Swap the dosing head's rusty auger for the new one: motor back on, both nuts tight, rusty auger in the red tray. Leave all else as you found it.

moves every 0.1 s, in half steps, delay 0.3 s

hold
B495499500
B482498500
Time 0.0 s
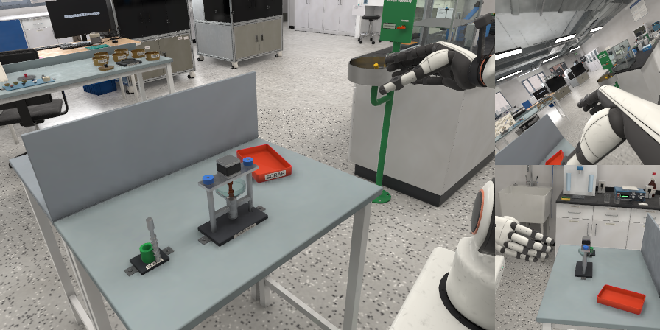C528 R584563478416537541538485591136t521485675i530648677m506649678r482650673l460647646e586510336

B468496500
B463496500
B470497500
B485498500
hold
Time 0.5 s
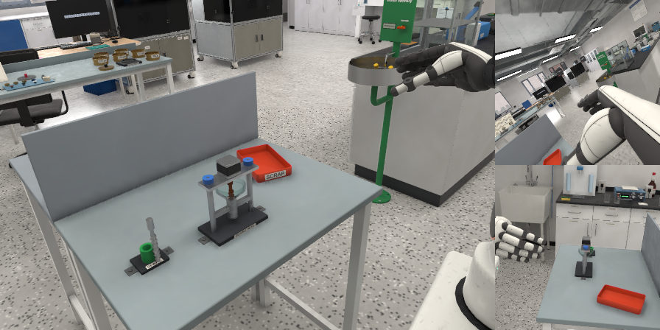C528 R592563473416537541538485591136t521485675i530648677m506649678r482650673l460647646e592510332

hold
hold
hold
hold
hold
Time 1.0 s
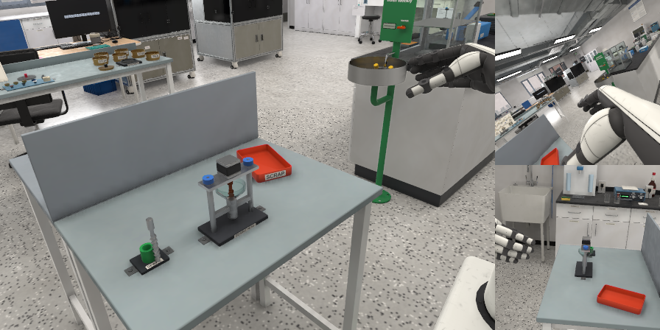C528 R597563470416537541538485591136t521484675i530648677m506649678r482650673l460647646e599510328

hold
Rm500499500
Ri498500500m500483501r500491501l500499501
Ri495500500m501438481r500454496l502475509
Ri493500499m502420447r502415462l507431500
Ri494500499m503442437r503426433l510414462
Rm502478456r503464432l506444435
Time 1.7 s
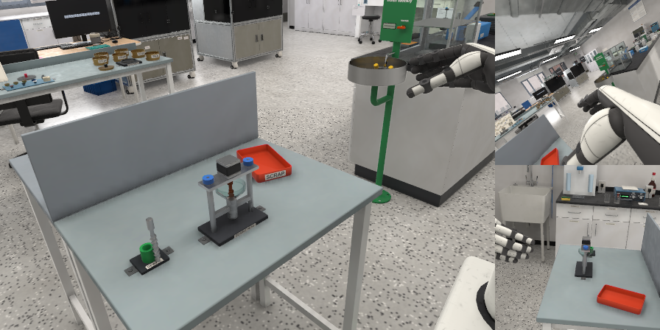C528 R597563470416537541538485591136t521485675i529648677m506644678r482647673l460647646e598510328

Rr501493463l502483445
Rm500499491r501499488l501500479
Rr500500497l501500497
Ri500498501r500501498l501500496
R502506504492498497500t500506501i500487502
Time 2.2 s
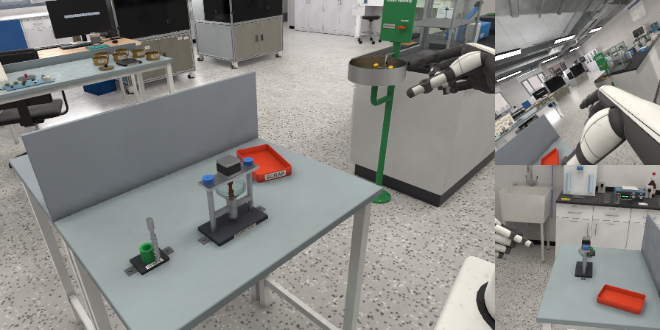C528 R597563470416537541538485591099t521484675i522648676m509562611r486557598l469555593e598510328

R506518509479496495500t500511502i500481502r500500499
R510530514468496490500t500512501l500500499
R513538516461496486500t500512500i500489500
R512544515459498482500t500510500i500488500
R508548513459498479500t500511500i500488500
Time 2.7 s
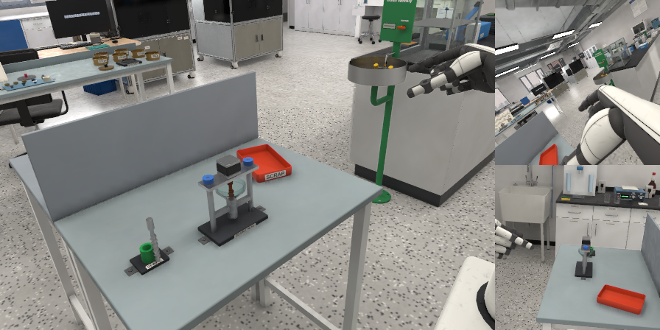C528 R598565470417541536536491593086t522491677i522634678m509562606r486557594l470555585e599509329

R496546509462498474500t500511500i500489500
R484546509464498468500t500510500i500488500
R463540509473496462500t500510500i500488500
R439534512480492458500t500510500i500488500
R414520509491488460500t500510500i500494500
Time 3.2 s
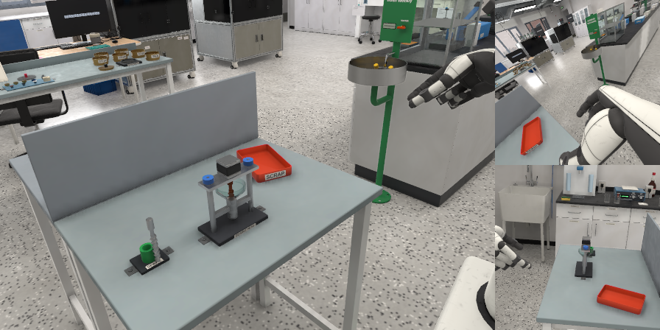C528 R600579473424564514535521591058t522509677i522615678m509562606r486557594l470555585e606506338

R396508504499482466500t500510500i500494500
R381500497506478470500t500511500
R374496487511476476500t500502499i500496499
R372492478514476483500t501513498i501485497m500500497r500500497l501501498
R374488468515476488500t500504500i499500500m500501500r500500499l501500500
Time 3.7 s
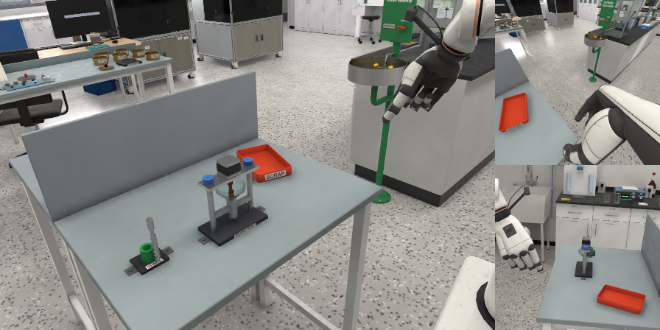C528 R583588474451587497535523591035t522525677i522601678m509561606r486557594l470555585e614505343

R381486462514474493500r500500501
R380486452515474496500t499498501i499507501l500500501
R385486446513474499500
R389486439512474501500
R395484434512474501500
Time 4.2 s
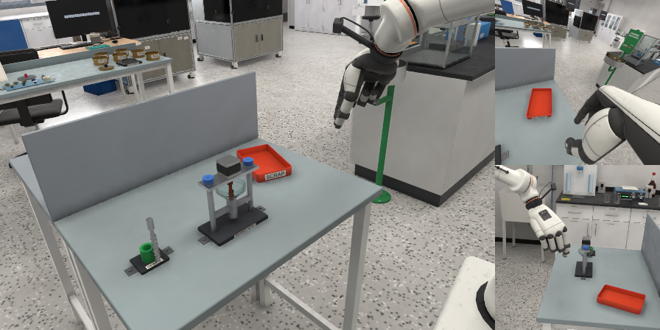C528 R550586469468595500516506599023t522535676i522596678m509562605r486557593l470555584e619504347

R400486427511474502500
R407486423509474504500
R411486418508474506500
R422488426507476504500
R444492443504482505500
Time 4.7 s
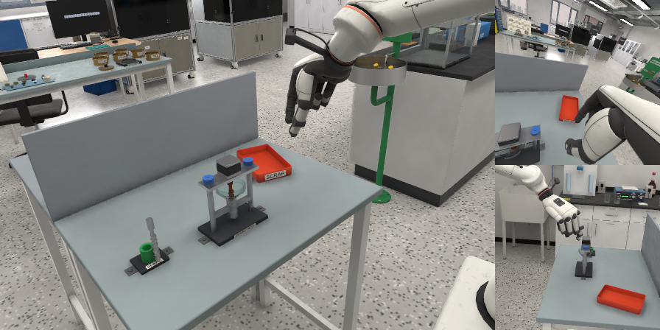C528 R519581452470595505492493599025t521534677i522598678m509562606r486557594l470556585e622504350

R469496464502488504500
R493498486
hold
hold
hold
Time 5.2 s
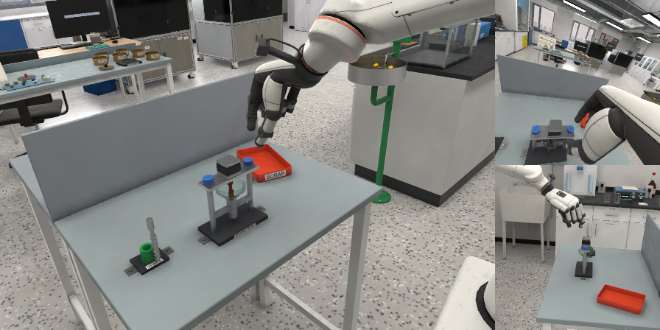C528 R500578435467594506475485596025t521534677i522598678m509562606r486557594l470556585e623504352

R502500501
R498500499
R482504498499504494500
R463510494496510488500
R441518491493516478500
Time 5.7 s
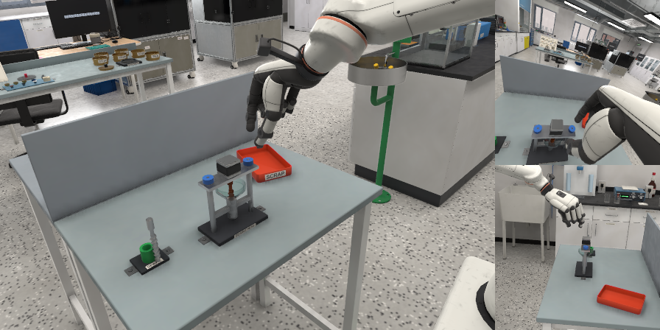C528 R500578435466594505474485595025t521534677i522598678m509562606r486557594l470556585e624504352

R425522490492520476500
R419526488492522473500
R424528487492522473500
R427528489494520474500
R443532491495514482500
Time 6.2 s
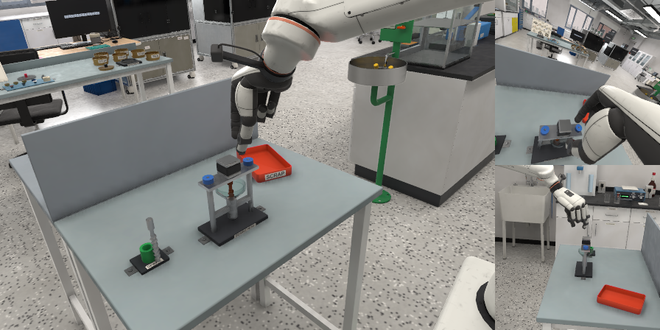C528 R489582433480598504484493598025t521534677i522598678m509562606r486557594l470556585e606504361

R466542494497508491500
R488544497
R498542499
R504530501
hold
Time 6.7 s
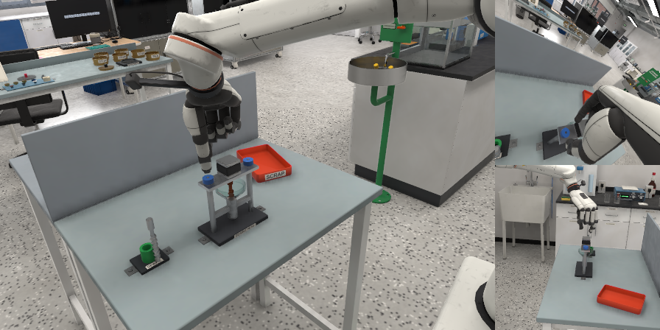C528 R473591430500600500499500600025t521534677i522598678m509562606r486557594l470556585e577512368

hold
R503496499
hold
hold
hold
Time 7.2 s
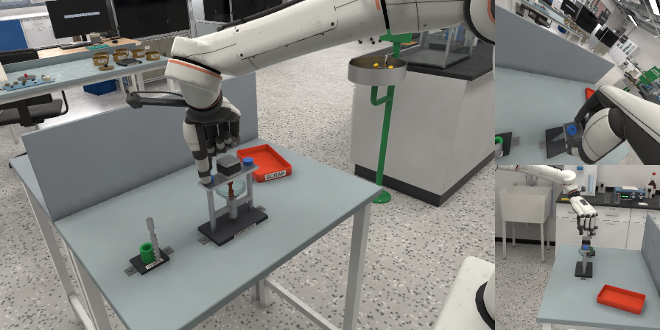C528 R473598430500600500499500600025t521534677i522598678m509562606r486557594l470556585e575512369

R504496501
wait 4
R501498503
R501500503
R503504502
R504506501
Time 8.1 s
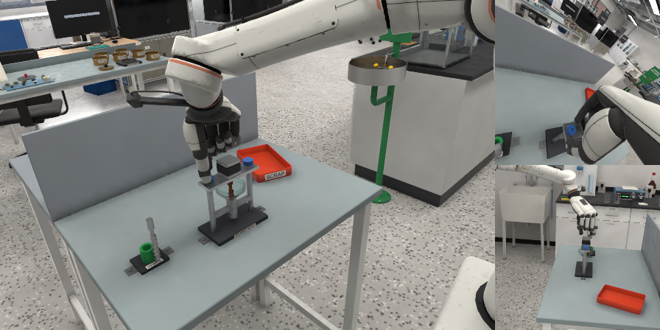C528 R473598430500600500499500600025t521534677i522598678m509562606r486557594l470556585e576512369

R503508499
R503508499
R503508499
R503508499
R503508499
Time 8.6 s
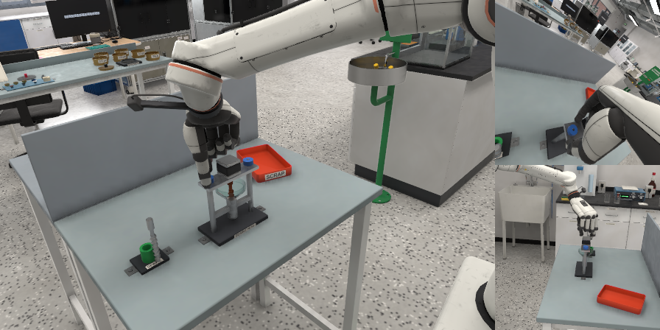C528 R472600431500600500499500600025t521534677i522598678m509562606r486557594l470556585e575513369

R504508501
R504508501
R502508501
R503498499
hold
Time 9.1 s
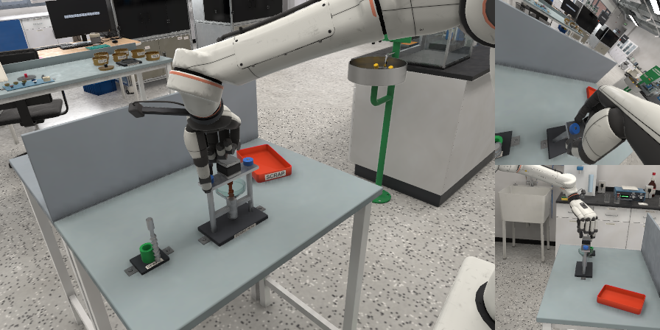C528 R472602431500600500499500600024t521534677i522598678m509562606r486557594l470556585e574513369

hold
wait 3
R502496504t500507500i499496500
R502494508
R503494507t500506500i500496500
R503496502t500505500i500495500
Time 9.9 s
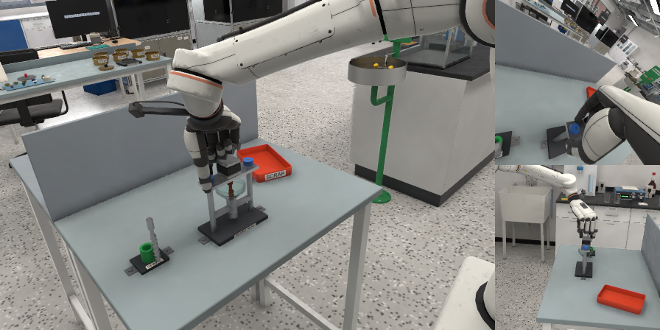C528 R472602431500600500499500600025t521534677i522598678m509562606r486557594l470556585e574513369

Rt500504500i500495500
Rt500504500i500495500
Rt500500499i500495500
Ri501495500
Ri501495500
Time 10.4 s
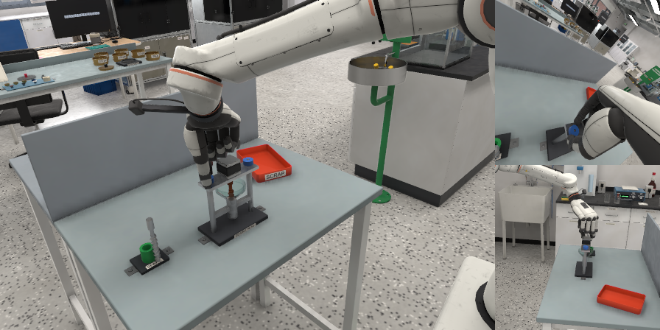C528 R472602432500600500499500600012t521543677i522591678m509562605r486557594l470556585e574513369

Rt500506499i500495498m500500499r500500499
Rt501516496i501487495m500500496r500500496l500500497
Rt502525493i503479492m500499495l501500496
Rt502525492i504478492m500500495r500500496l501501496
Rm500500495r500500496l501501496
Ri504478492m500500496r500500496
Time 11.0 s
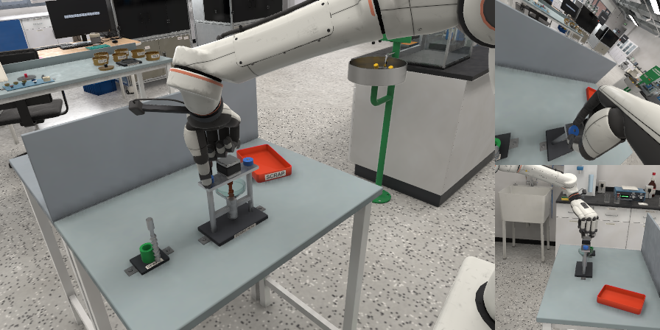C528 R472602432500600500499500600009t521544676i522586678m509563604r486557593l470556584e574513369

Rm500500496r500501496l501501497
R503496499500494500500m500500496r500501496l500501497
R503498499500466500500
R503498499500436500500t503523493m500500496r500501496l500501497
R504498501499424502500
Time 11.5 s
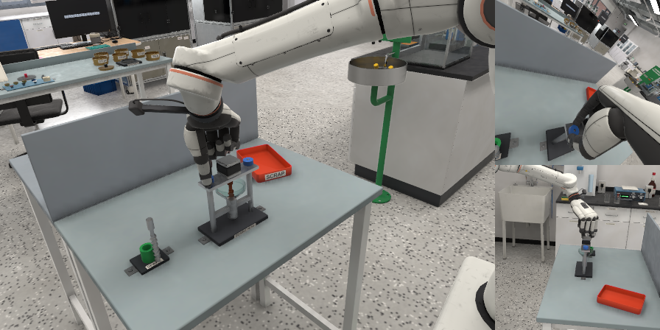C528 R472602432500600500499500600007t521546676i523586678m509563597r486557586l470557578e574513369

R504500501499424502500m500501496r499501497l500501497
R504500501498436503500
R504500501498444503500m500501498r499502499l500501499
R504500501499450502500
R504500501499462502500
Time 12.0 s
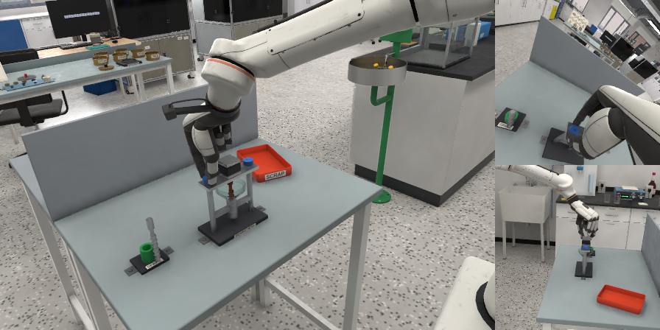C528 R472602432501600500448501586007t521546676i523586678m509563591r486559581l469559573e585508369

R504500501498482503500
hold
R504500501499500502500
hold
R503498499t501513496i501487496
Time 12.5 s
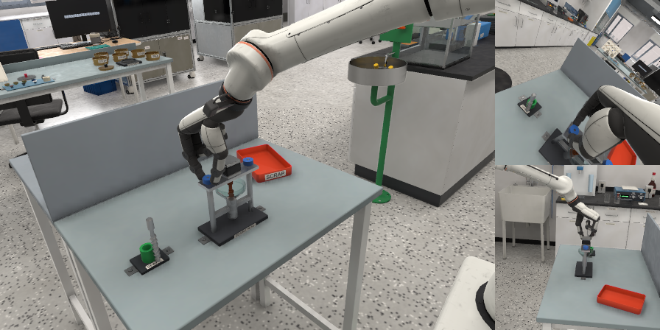C528 R472602432501600500420500559008t522546676i523586678m509564589r485560580l469560572e589507370

R504496501t500501500i500499500
Rt500499500i500501500
R508496503t500498500i500501500
R513498506t500498500i500501500
R522498510t500497500i500501500
R539498507t500493500i500508499m500500503r500498503l500499502
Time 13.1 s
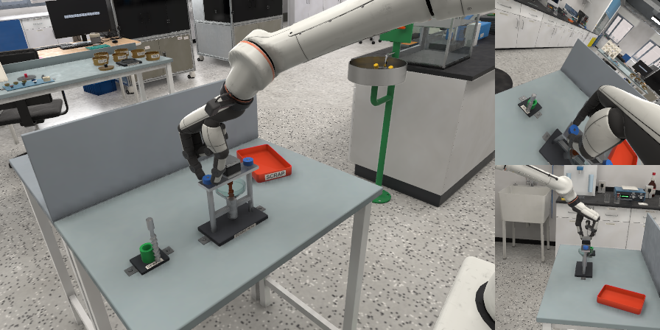C528 R472602432500600499420500559010t522544676i522588678m509564589r485560580l469560572e590507370

R557496495t500489500i500514499m500498509r500498509l501497507
R541496482t500490500i499514499m500499506r500498508l501498504
R489496478i499506500m500499510r500499504l501498506
R456500468t500498500i500499500m500500508r500500503l501499506
R464500446i501497501m500499507r500500503
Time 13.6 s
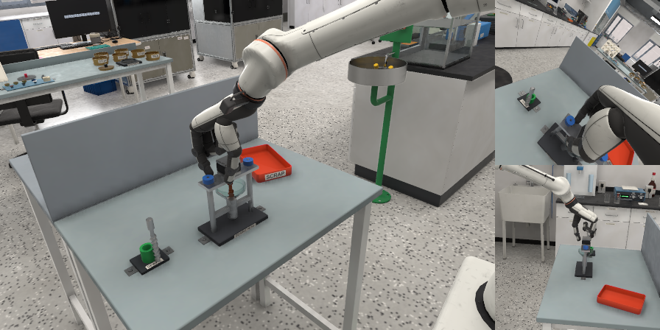C528 R480602433500600499420500559023t522537676i522598678m509563593r486558584l469558575e595506368

R478502461i502493500m499500503r500500503
R470500526i501491500r500500503l501500502
R489498565i501493499m500500501
R554500542i500499500r500500502
R572496498
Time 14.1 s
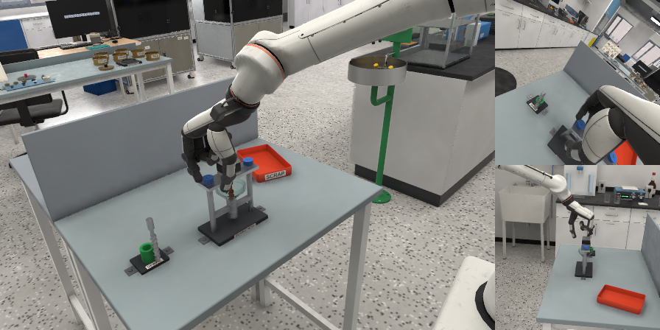C528 R475601424500600500420500560032t522531676i521606678m509562605r486557591l470556583e594506367

R513494477i499502500
R462500467
R463502444
R476500460i502494500
R471500529i502491499
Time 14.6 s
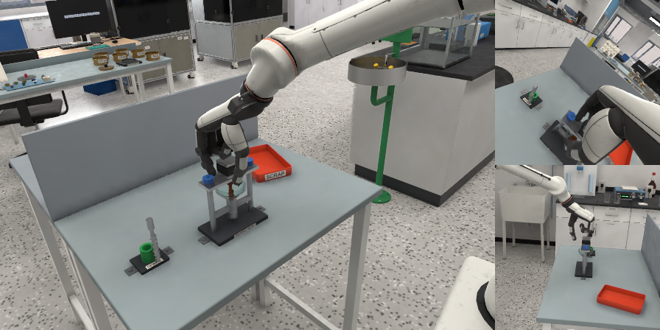C528 R481601431499600500420499560030t522531676i520603678m509562605r486557594l470556585e596505367

R491500566i501493499
R553500539i500499500
R572494498
R515494478i499501500
R464500468
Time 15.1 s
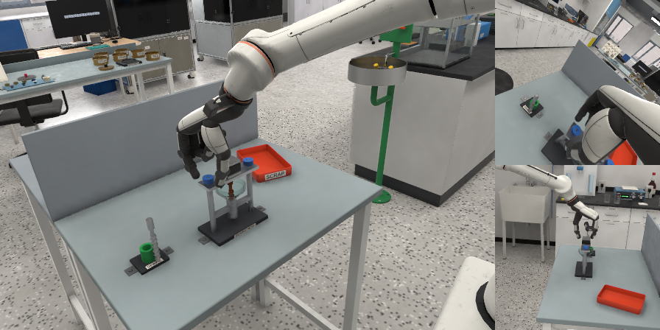C528 R473602432501600499420501559029t522531676i522601677m509562605r486557594l470556585e590507370

R463502444i501499500
R478502458i502495500
R472502527i502491500
R489500565
R552500540i500498500
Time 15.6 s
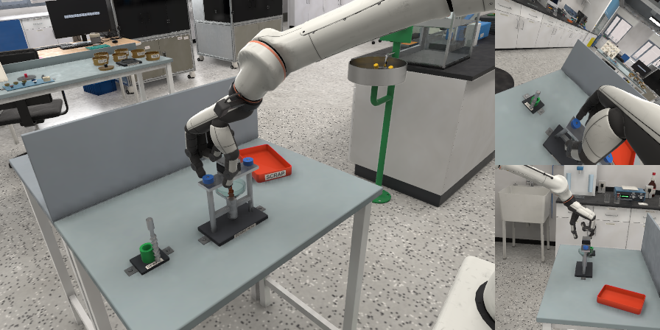C528 R476601426499600500420500560033t522531676i520609678m509562605r486557594l470556585e594506367

R572496498i500501500
R513494477
R462500467
R463502444
R478502458
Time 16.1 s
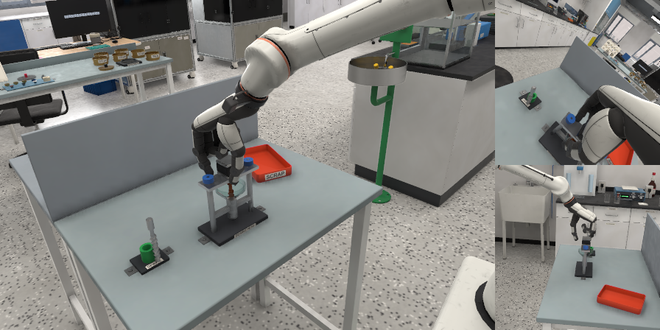C528 R481601432499600499420500559029t522531676i522602678m509562605r486557594l470556585e596505367

R472500527i501492499
R490498568i500494499
R552500540i500499500
R570496497
R515494478
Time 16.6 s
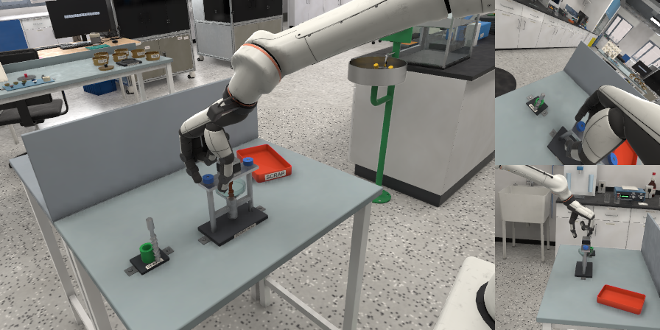C528 R473601427500600500420500560030t522531676i522602678m509562605r486557594l470556585e591507368

R462500467
R463502444
R479502459
R472500527i501492499
R489500565i500494499
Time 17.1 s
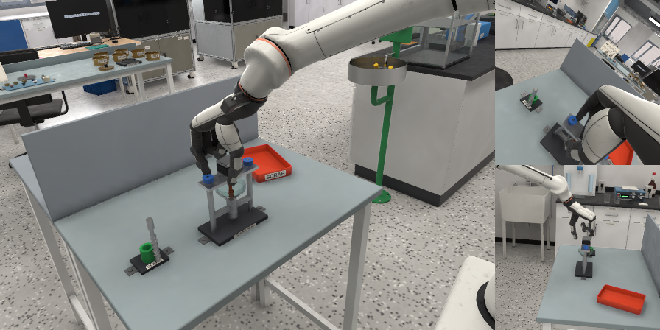C528 R477600430499600500420500560032t522531676i520607679m509562605r486557594l470556585e595506368

R553502539i500499500
R572496498i500501500
R512492479
R462500467i499500500
R463502444
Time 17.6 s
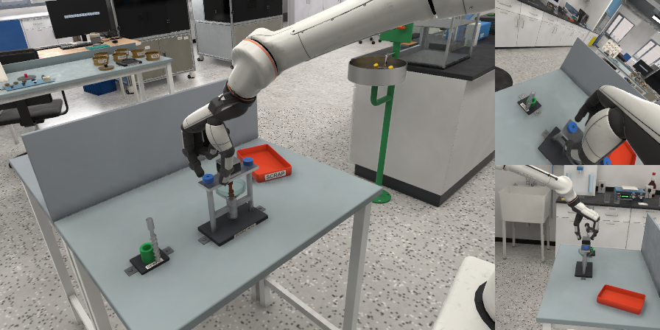C528 R477602433501600499420501559029t522531676i522601678m509562605r486557594l470556585e593506369

R478502458i501495500
R472502527i502492499
R489500565i501494499
R552500540i500499500
R572496498
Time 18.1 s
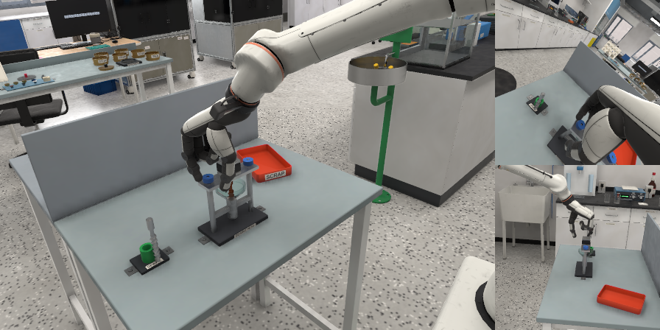C528 R475601424500600500420500560031t522531676i521606678m509562605r486557594l470556585e594506367

R515494478
R462500467
R463502444i501499500
R478500458i502495499
R472500527i502492499
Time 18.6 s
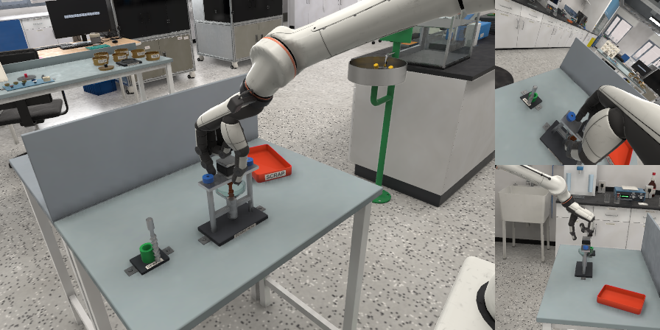C528 R480600431499600500420499560030t522531676i520603678m509562605r486557594l470556585e596505367

R489500565i501494499
R553502539i500499500
R572496498i499501500
R513492477
R462500467
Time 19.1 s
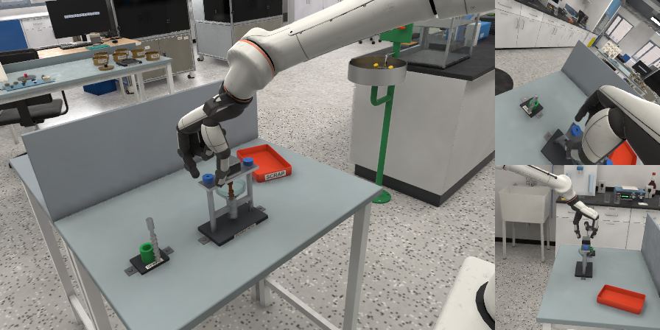C528 R473601432501600499420501559029t522531676i522601678m509562605r486557594l470556585e590507370

R462502445
R476502460i502494500
R472500527i502492500
R489498565i501494500
R553500539i500499500
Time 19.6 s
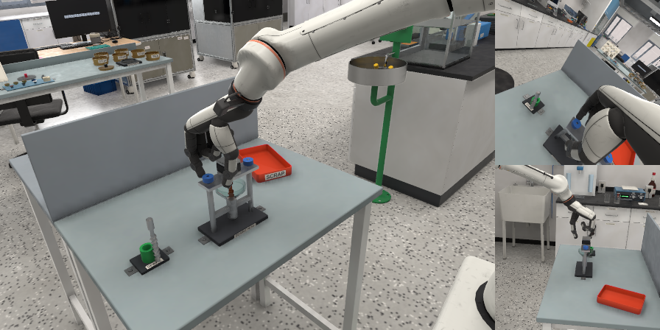C528 R476600426500600500420500560033t522531676i520608678m509562605r486557594l470556585e594506367

R572498498i499501500
R516494477
R462500467
R463502444
R479500452
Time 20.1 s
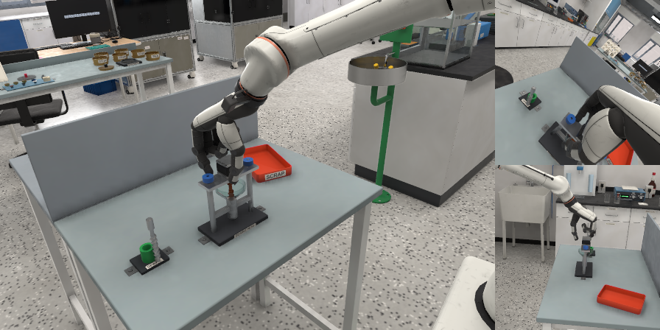C528 R481600432499600499420500559029t522531676i522602678m509562605r486557594l470556585e596505367

R476500503i502492499
R474500545i501494499
R491500545i500499500
R506498526
hold
